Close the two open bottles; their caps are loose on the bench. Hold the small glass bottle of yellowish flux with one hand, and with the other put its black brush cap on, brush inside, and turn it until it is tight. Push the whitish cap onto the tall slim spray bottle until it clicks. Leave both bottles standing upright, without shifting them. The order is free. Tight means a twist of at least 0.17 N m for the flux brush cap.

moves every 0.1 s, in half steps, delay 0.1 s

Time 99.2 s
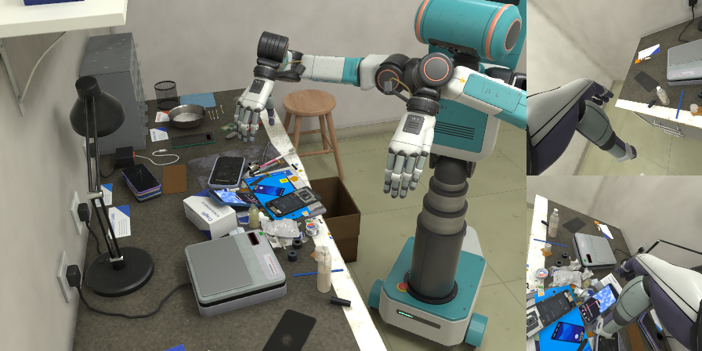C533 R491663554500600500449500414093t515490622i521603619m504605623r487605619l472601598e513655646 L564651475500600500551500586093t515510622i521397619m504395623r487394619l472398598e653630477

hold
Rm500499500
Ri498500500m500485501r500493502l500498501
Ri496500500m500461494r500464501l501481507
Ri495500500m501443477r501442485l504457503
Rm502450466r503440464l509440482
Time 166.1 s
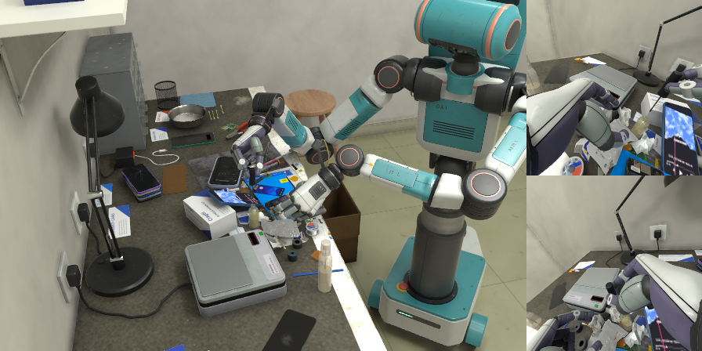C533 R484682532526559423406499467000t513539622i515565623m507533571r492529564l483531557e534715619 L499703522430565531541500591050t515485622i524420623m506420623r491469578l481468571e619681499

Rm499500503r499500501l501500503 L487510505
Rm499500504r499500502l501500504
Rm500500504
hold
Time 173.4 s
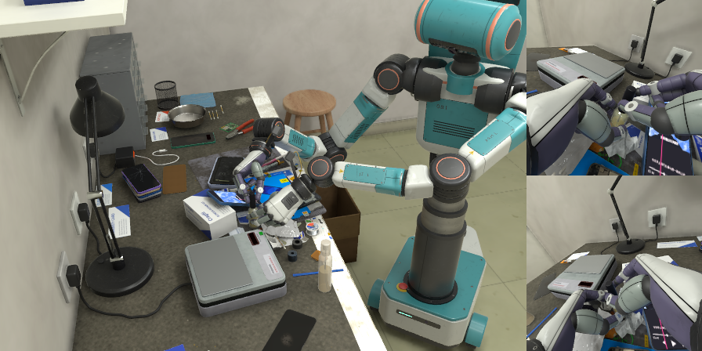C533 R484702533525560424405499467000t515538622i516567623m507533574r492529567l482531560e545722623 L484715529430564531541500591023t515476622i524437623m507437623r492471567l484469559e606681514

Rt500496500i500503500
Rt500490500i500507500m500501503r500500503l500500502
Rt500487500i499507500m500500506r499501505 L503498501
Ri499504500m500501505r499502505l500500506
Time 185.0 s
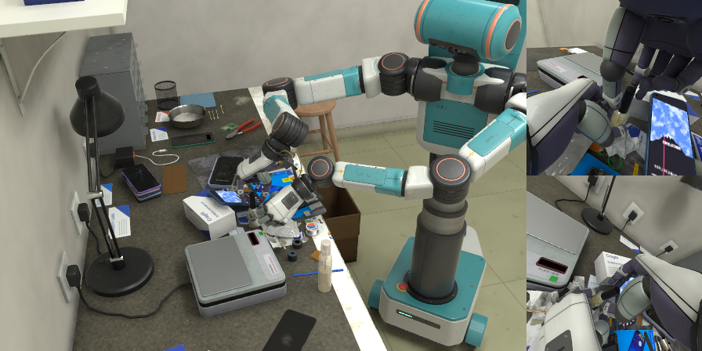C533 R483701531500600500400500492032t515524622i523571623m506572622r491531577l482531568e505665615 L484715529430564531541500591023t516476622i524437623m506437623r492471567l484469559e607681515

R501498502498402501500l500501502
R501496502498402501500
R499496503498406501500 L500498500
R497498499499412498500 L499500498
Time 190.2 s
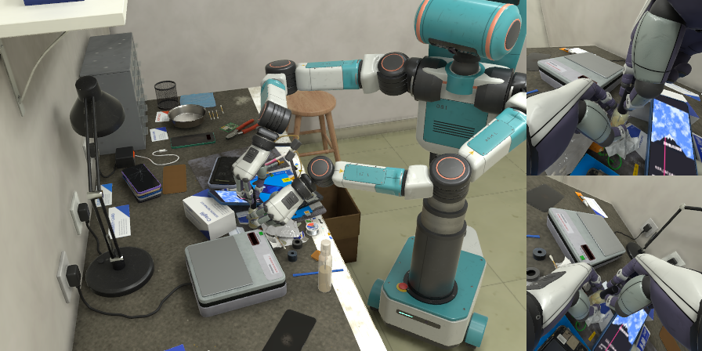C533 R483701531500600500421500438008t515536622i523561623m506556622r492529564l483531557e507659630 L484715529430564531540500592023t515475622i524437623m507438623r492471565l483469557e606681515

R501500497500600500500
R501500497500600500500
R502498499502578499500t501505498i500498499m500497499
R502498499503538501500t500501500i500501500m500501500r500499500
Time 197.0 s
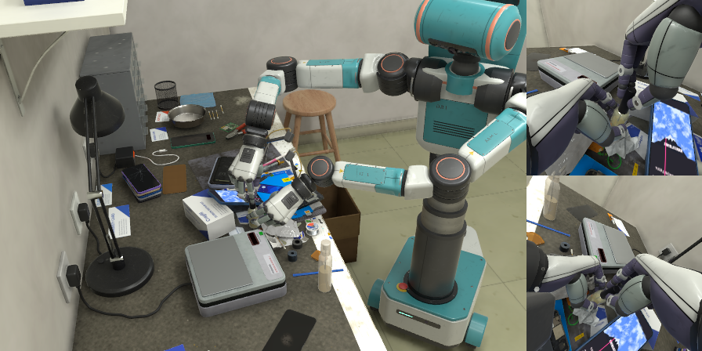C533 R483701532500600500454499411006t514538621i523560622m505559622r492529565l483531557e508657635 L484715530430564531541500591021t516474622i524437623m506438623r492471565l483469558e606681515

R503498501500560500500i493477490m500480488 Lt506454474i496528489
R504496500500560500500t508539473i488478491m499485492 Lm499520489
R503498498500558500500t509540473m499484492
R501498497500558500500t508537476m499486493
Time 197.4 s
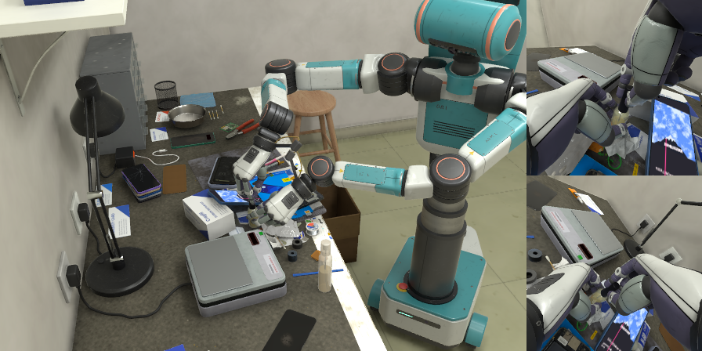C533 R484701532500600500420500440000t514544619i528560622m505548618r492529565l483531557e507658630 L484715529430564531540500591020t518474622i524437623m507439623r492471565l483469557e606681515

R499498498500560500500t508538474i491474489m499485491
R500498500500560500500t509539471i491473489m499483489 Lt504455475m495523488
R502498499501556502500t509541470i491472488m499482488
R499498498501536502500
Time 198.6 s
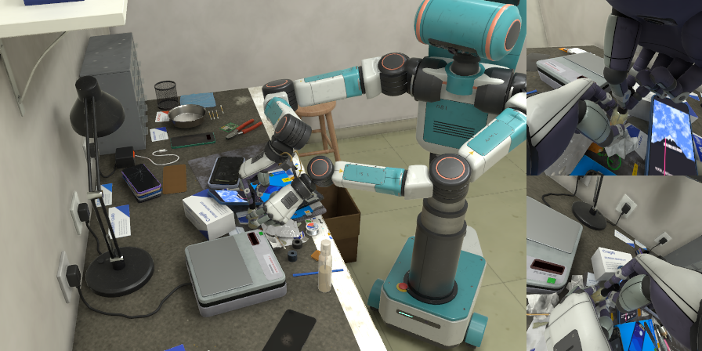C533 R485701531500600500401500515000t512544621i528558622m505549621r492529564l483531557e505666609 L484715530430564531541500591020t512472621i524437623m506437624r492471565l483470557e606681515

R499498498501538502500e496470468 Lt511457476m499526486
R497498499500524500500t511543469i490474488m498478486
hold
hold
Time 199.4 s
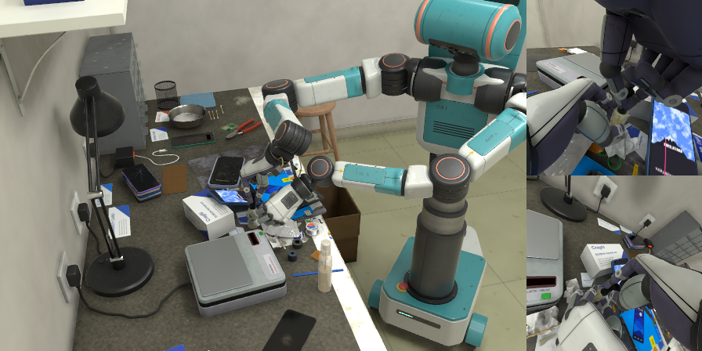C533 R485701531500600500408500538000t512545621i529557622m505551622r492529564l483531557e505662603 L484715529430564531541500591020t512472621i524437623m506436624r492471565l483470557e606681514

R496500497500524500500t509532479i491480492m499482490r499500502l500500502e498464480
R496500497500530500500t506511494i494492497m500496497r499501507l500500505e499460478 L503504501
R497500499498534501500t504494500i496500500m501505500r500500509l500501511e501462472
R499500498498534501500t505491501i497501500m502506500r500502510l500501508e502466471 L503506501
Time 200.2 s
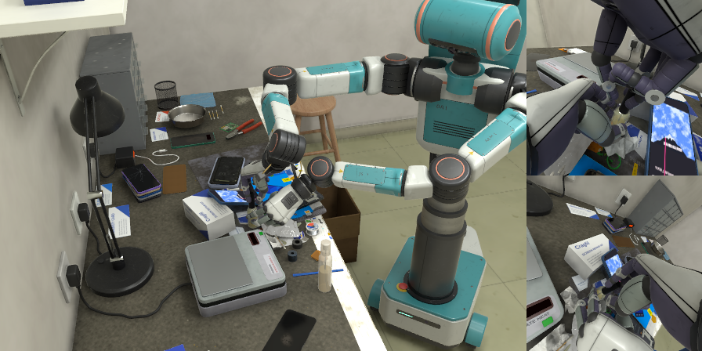C533 R485701529500600501429500570009t515537622i527560622m504562623r492531577l483532567e505648593 L484715530430564531541501591020t517474622i524438623m505439622r492471565l483470557e606681515

R499472498498514501500t500493500i495505501m503504499e503472494
R499464498498510501500t500490500i495509501m505506498e504468491 Lt505454474i496527489m500519490
R499456498499508503500t500489500i493512500m506507497e505464493 L505512493t502452472i496524491m499519489
R500452500499506503500t500499500i494505500m504494497e505460497
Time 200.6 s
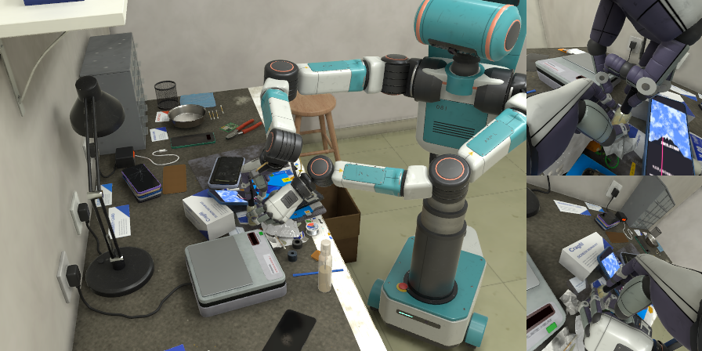C533 R485698529501600500436501577024t515530622i525564623m504574625r492531578l482532570e506643590 L483715531429564531541501591020t521476623i523439622m505443621r492471565l483470557e606681515

R499440503t500499500i493506499m505493497e505454502 L505516488
R498428508501498502500t500497500i492508499m506492496e507448508 L505518488e504504500
R487424526504486503500t500492500i492513498m506495495e503450535 L505522488
R477438545503472501500t500490500i495516499m505500496e496468559
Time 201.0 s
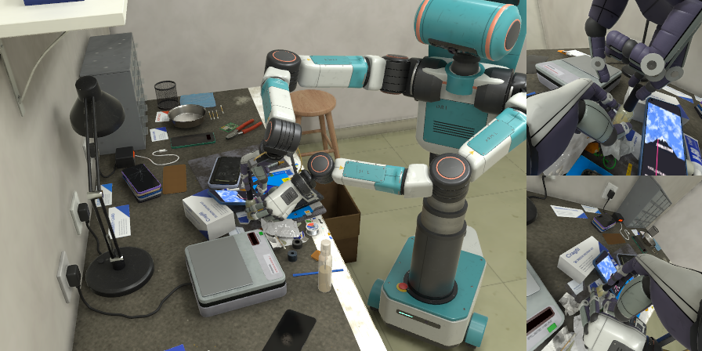C533 R485690529500600498438501578033t515525622i522569622m506578624r492531578l482532570e507635591 L484713531429564531541501591020t524476623i527439623m508443621r492471565l483470557e606681514

R474472556502466499500i501508501m500504501e492494576 L499494503t503453473m497521488
R473482558502466499500i502504501m499501502e493504582 L501494502t504451472i492526490m496523488
R474484556503466501500t500498500 Lt505449470i492528488m497526487
R472488557501464502500i502501500m498499500
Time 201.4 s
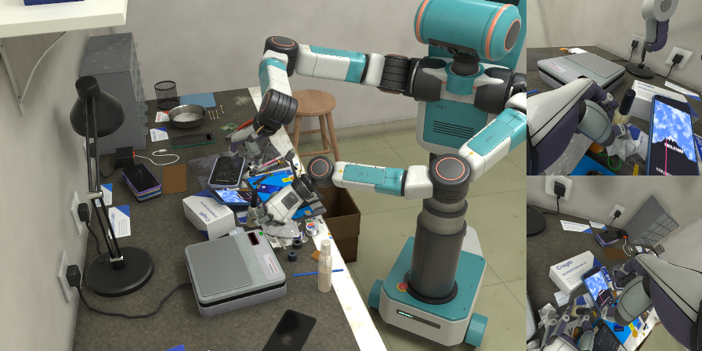C533 R479680540500600499421500562050t515516622i520580623m508581622r492531578l482532570e506631607 L484715529430564531540500592019t517475622i527439623m506441622r492471565l483470557e606681515

R472490557500466500500 L500500500
R473486558500466500500i502500500m499500500
R473486558500466500500
R472488557500466500500
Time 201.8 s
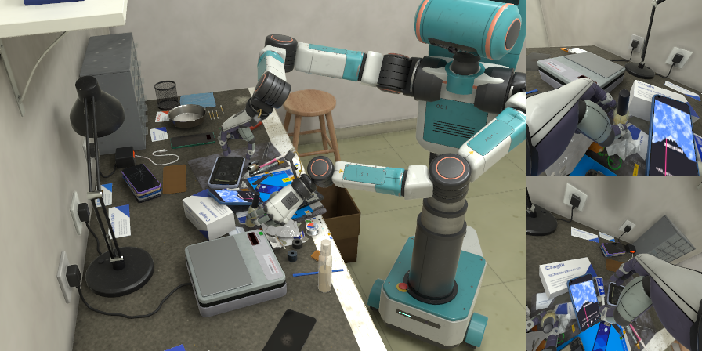C533 R473677553500600500408500538050t515515622i523580623m506580623r492531578l482532570e506636625 L484715529430564531540500591019t516474622i525439623m506441624r492471565l483470557e607681515

R473488554500466500500
R477488549500470500500
R487492530500484500500
hold
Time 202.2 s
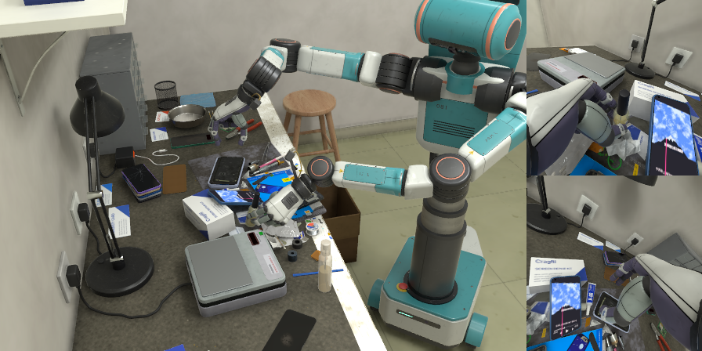C533 R467675565500600499401500514050t515515622i523580623m506580623r492531578l482532570e510644641 L484715529430564531540500591019t516474622i525439623m506441624r492471565l483470557e607681515

hold
R502500499501500502500
hold
R500500500500500500500
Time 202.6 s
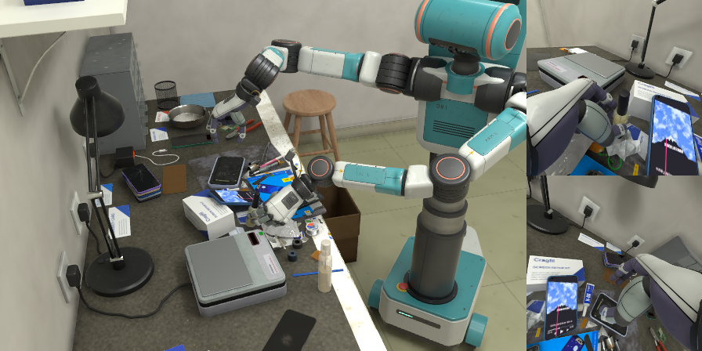C533 R467675566500600500401500512050t515515622i523580623m506580623r492531578l482532570e511645642 L484715529430564531540500591019t516474622i525439623m506441624r492471565l483470557e606681515

Lt505452473i494527489m498525485r499500498
R501498502 L500498500500504491500t503458481i495523492m498521489
L502496499500508484500t502463485i496520493m499518491
L501496497500510479500t502467488i495517495m499516493r500500498
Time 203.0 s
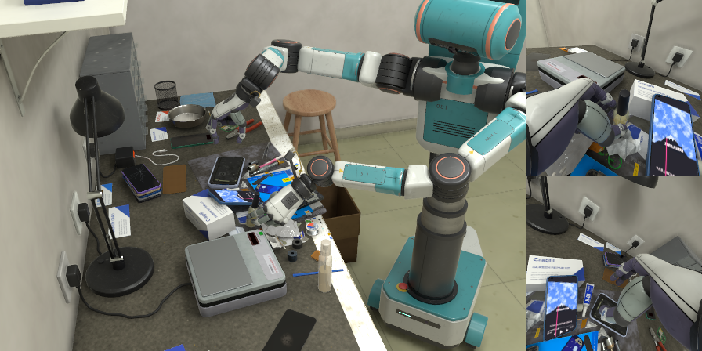C533 R467675566500600500401500512050t515515622i523580623m506580623r492531578l482532570e510645642 L484715529432566532541499591019t516475622i526439623m507441624r492471565l483469557e606680515

L501496497500510479500t505468489i494511497m497514494
L501496497498508480500t507469490i496509498
L501496497499508482500t508470490i497509497m498513494
L500500500500506488500t506472491m500512495
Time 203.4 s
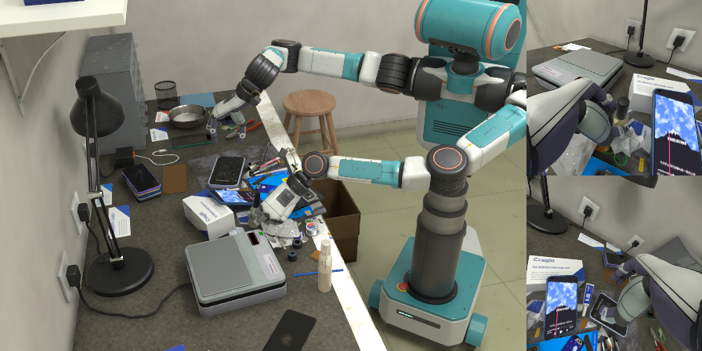C533 R467675566500600500401500512050t515515622i523580623m506580623r492531578l482532570e511645642 L484715529445576535547493588021t513477623i524441622m505441624r492471564l483470557e603674516

L500504500t504473491m500511495
Lt502474492i498511497m500510495
L500502500t501474492
Li498510497m500509496
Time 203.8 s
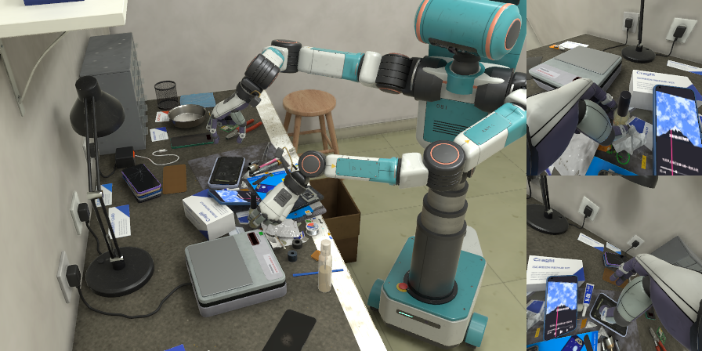C533 R467675566500600500401500512050t515515622i523580623m506580623r492531578l482532570e511645642 L484716529450578537549490587021t517476623i524440622m506442624r492471564l483470557e602673517

hold
Lt500474492
hold
Lt500475492
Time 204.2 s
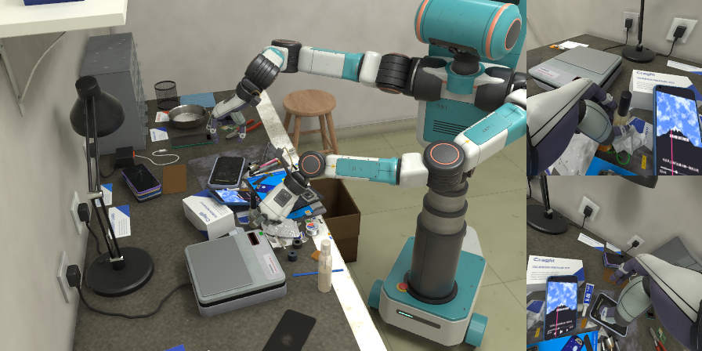C533 R467675566500600500401500512050t515515622i523580623m506580623r492531578l482532570e511645642 L484716529450578537549490587021t517476623i525440622m506441623r492471564l483470557e602673517

hold
L502502499t500481495i498507498m500507497l500499500
Lt500493499i499502499m500502499r500500499l500499500
Lt500501500i500499500m500499500r500500501l500500501
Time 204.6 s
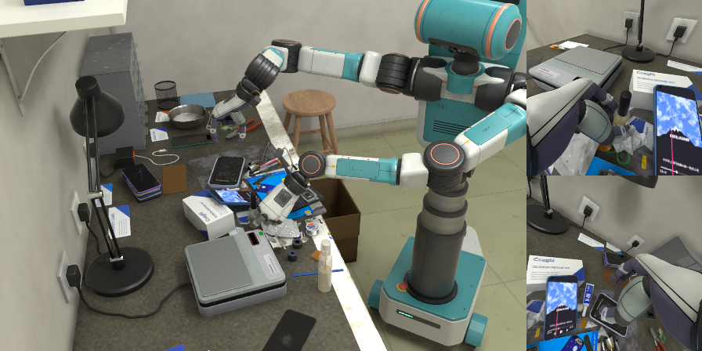C533 R467675566500600500401500512050t515515622i523580623m506580623r492531578l482532570e511645642 L485716529450578537549490587021t517477623i525439623m507441623r492471564l483469556e602673517

Lr500500501l500501500
Lt499501500m500499500
Li500499500m500499500r500500499
L501500502t499502500i500497501m500497500
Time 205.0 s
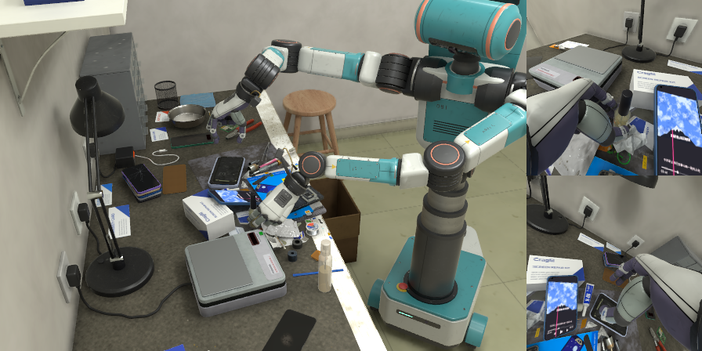C533 R467675566500600500401500512050t515515622i523580623m506580623r492531578l482532570e511645642 L485716529450578537549490587025t518479624i525438623m506440624r492471565l483470556e602673517

Lt499504498i500490500m500491499r500500503l500500502
Lt499504499i499490500m500488500r499499507l500499509
Lt499505499i499489500m500487500r499499506l500499507
Lt499504499i499492499m500490500r499499507l500499506
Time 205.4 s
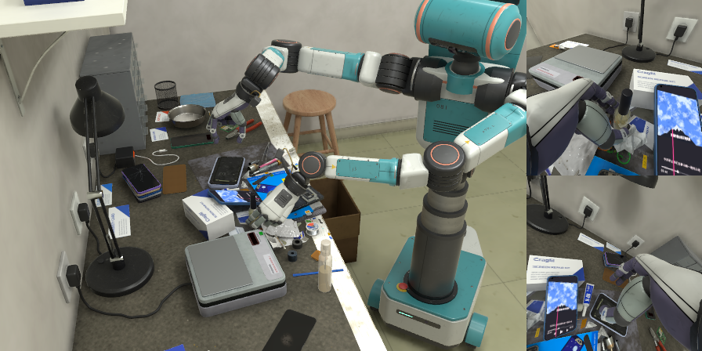C533 R467675566500600500401500512050t515515622i523580623m506580623r492531578l482532570e511645642 L485716529450578537549490587039t516483623i524428624m506429623r492471570l482470561e602673517

Lt499502499i500495499r500498506
Lt499499500r500499504l500499502
Lt499498500i500500499r500499503l500499506
hold
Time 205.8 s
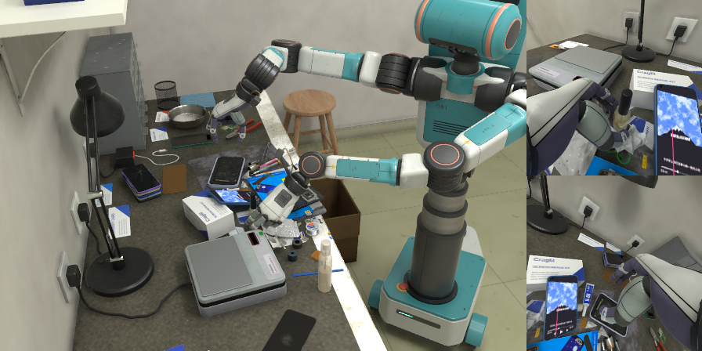C533 R467675566500600500401500512050t515515622i523580623m506580623r492531578l482532570e511645642 L485716529450578537549490587048t515485622i524422623m506422623r492469576l482468566e602673517

hold
L502498499t500501500i500498500m500498500
L510490497e506490483
L520478491
R502498499 L533466486
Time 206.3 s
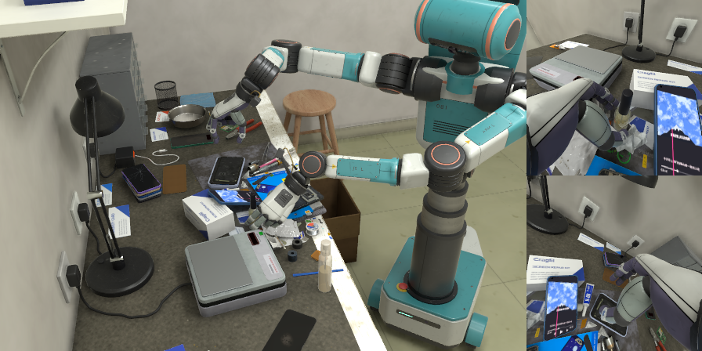C533 R467675566500600500401500512050t515515622i523580623m506580623r492531578l482532570e511645642 L485715529450578537549490587048t515484622i524421623m507420623r491469578l482468570e603672515

L543456483
L551444481
L557436480e543458437
L560432480e543440437
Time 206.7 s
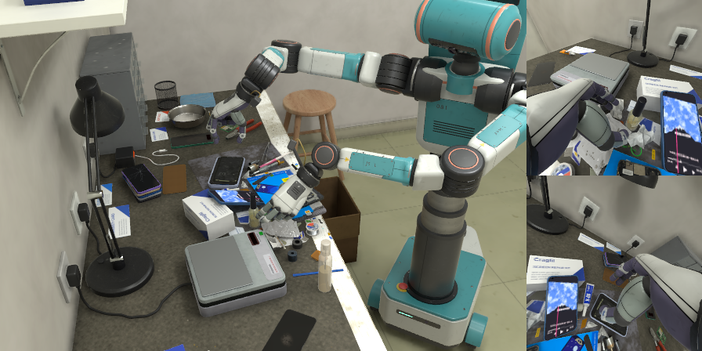C533 R467675566500600500401500512050t515515622i523580623m506580623r492531578l482532570e510645642 L494706525450578537549491587049t515484622i524420623m507420623r491469578l482468570e610670504

L558432481e542450447
L551442485e537456459
L542452488e531448469
L524472494e518462483
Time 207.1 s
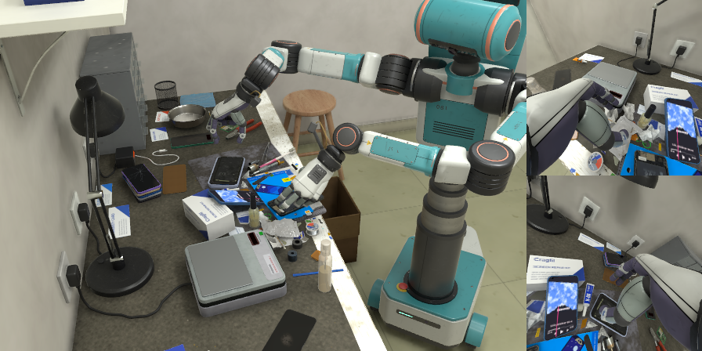C533 R467675566500600500401500512050t515515622i523580623m506580623r492531578l482532570e510645642 L507692521450578537549491587049t515484622i524420623m507420623r491469578l482468570e619658492

hold
hold
hold
hold
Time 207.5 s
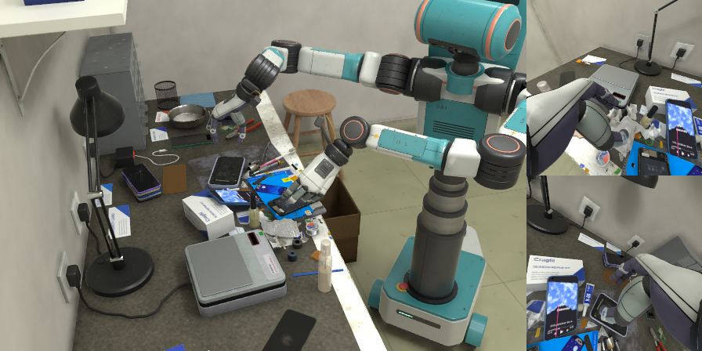C533 R467675566500600500401500512050t515515622i523580623m506580623r492531578l482532570e510645642 L510689520450578537549490587049t515484622i524420623m507420623r491469578l482468570e621654490

hold
hold
hold
hold
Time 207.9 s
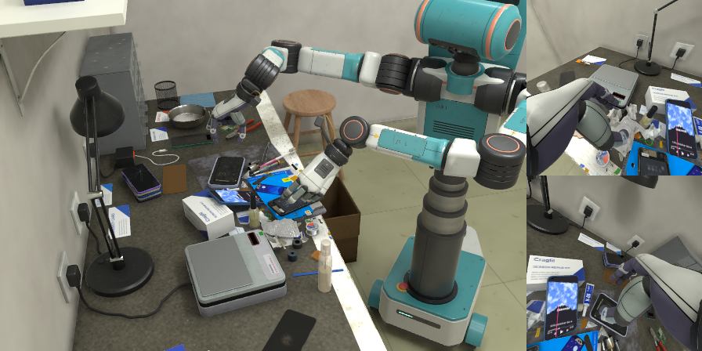C533 R467675566500600500401500512050t515515622i523580623m506580623r492531578l482532570e510645642 L510689520450578537549490587049t515484622i524420623m507420623r491469578l482468570e621654490

hold
hold
hold
hold
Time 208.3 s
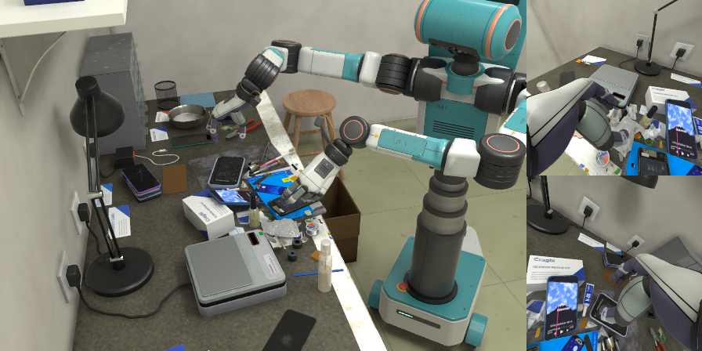C533 R467675566500600500401500512050t515515622i523580623m506580623r492531578l482532570e510645642 L510689520450578537549490587049t515484622i524420623m507420623r491469578l482468570e621654490

done
